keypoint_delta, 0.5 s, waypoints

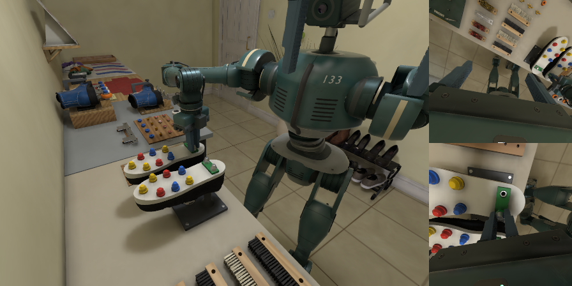R -65 356 571, 1 100 -1, 60 0 80, 16. L 136 46 225, 0 100 0, -74 0 67, 110. Base. Camera 527, 0 52 86, 100 -1 0

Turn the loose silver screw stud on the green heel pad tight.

R500500500487500491513500509 L500500500499500500499500500 B500500500
